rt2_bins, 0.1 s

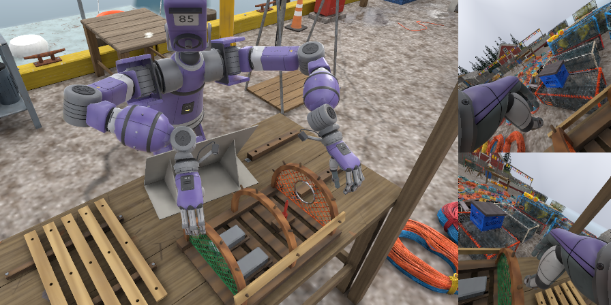R 629 -231 256, 25 4 -97, 86 -46 21, 44, tips 15 17 124, 21 76 125, 4 77 125, -12 77 122. L 704 214 236, 28 -1 -96, -96 -2 -28, 22, tips 15 -28 125, 21 -65 126, 4 -65 125, -13 -66 122. Base. Camera 1137 -460 962, -65 40 -64, 50 86 2

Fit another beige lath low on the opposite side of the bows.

0 121 111 124 130 129 120 137 128 128 128 128 128 128 128 128 128 128 128 128 128 128 128 128 128 128 196 128 128 128 128 128 128 128 128 128 128 128 128 128 128 128
